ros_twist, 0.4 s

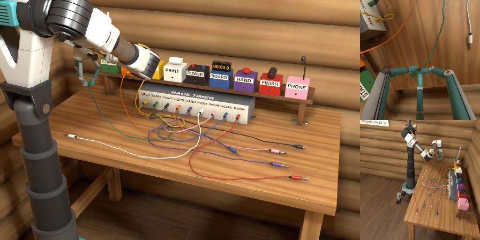R 464 144 160, 20 10 -97, -76 64 -9, 6, tips 0 -16 199, 2 4 195, -7 4 198. Base. Camera -824 -962 856, 79 40 -47, 45 -90 -1

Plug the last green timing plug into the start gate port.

twist: {linear: {x: 0.158, y: 0.052, z: 0.001}, angular: {x: 0.02, y: 0.00, z: -0.68}}
gripper: {position: 0.000}
thumb: {thumb_x: 0.000, thumb_y: 0.000, thumb_z: 0.000}
index: {index_x: 0.002, index_y: -0.002, index_z: 0.000}
middle: {middle_x: 0.000, middle_y: 0.000, middle_z: 0.000}
cmd_vel: {linear: {x: 0.000, y: 0.000}, angular: {z: 0.000}}
